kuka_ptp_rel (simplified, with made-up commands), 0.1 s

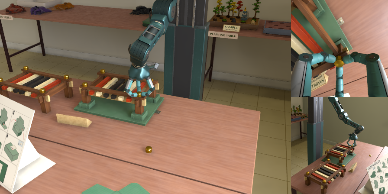R joints 3 32 43 -20 -110 -31, 469 -56 865, 0 0 -100, 89 45 0, 22, tips 0 -20 135, 16 9 134, -17 10 135. Torso joints 835. Base. Camera 1519 385 1466, -82 -32 -47, -36 93 0

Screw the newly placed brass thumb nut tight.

PTP_REL {A1 1.69, A2 0.37, A3 -0.37, A4 6.48, A5 -1.08, A6 9.75}
GRIP(6.7)
